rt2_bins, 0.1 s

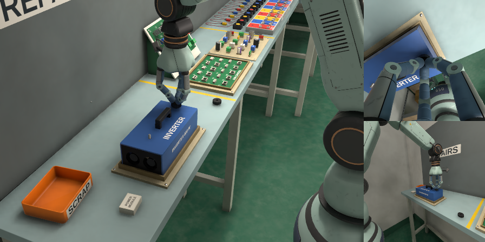R 406 -112 110, 0 0 -100, -87 -49 0, 3, tips 0 -9 146, 8 5 146, -8 5 146. Base. Camera 48 700 613, 33 -77 -54, -92 -39 0

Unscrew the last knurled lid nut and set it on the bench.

0 128 128 128 128 128 172 245 128 128 128 128 128 128 128 128 128 128 128 128
